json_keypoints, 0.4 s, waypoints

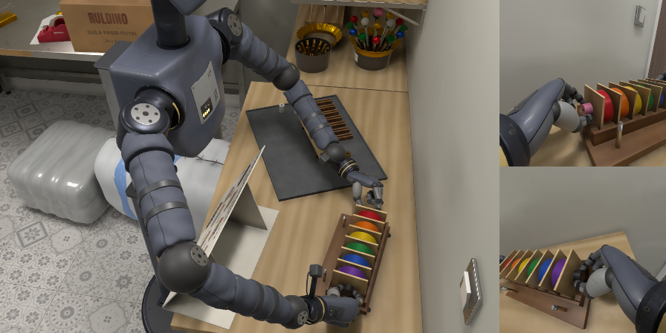R 556 -211 67, -3 81 -58, 99 -6 -12, 10, tips 15 30 124, 16 67 125, 7 44 67, -10 40 59, -21 39 53. L 568 66 66, 32 -74 -60, -85 5 -52, 10, tips 16 -29 124, 16 -64 125, 6 -44 68, -9 -40 60, -21 -40 54. Base. Camera 595 -914 1170, -27 67 -69, 94 33 -4
{"right": {"points": [558.7, -308.6, 136.2, 540.6, -210.0, 68.4, 570.6, -211.7, 64.7], "thumb": [14.8, 29.9, 123.9], "index": [15.5, 66.5, 124.9], "middle": [6.6, 43.8, 66.8], "ring": [-10.0, 39.9, 59.3], "little": [-21.0, 39.2, 53.3]}, "left": {"points": [530.1, 154.5, 137.2, 555.7, 66.7, 58.0, 581.2, 65.3, 73.5], "thumb": [16.0, -28.7, 124.0], "index": [15.8, -63.6, 125.3], "middle": [6.2, -43.7, 67.5], "ring": [-9.4, -40.0, 59.8], "little": [-21.1, -39.6, 54.2]}, "base": [0.0, 0.0, 0.000]}

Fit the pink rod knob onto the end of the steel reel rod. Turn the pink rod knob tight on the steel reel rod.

{"right": {"points": [562.0, -309.0, 136.6, 545.9, -210.7, 68.9, 565.6, -211.9, 65.5], "thumb": [17.4, 51.5, 116.0], "index": [18.0, 45.7, 118.1], "middle": [6.6, 44.3, 63.5], "ring": [-9.9, 41.3, 56.6], "little": [-21.0, 40.1, 51.6]}, "left": {"points": [518.7, 155.4, 129.8, 559.8, 66.4, 59.7, 575.1, 65.6, 72.6], "thumb": [16.8, -50.6, 116.8], "index": [19.1, -41.7, 117.2], "middle": [6.2, -43.7, 64.3], "ring": [-9.4, -40.9, 57.3], "little": [-21.2, -41.0, 51.4]}, "base": [-0.2, 0.0, 0.000]}
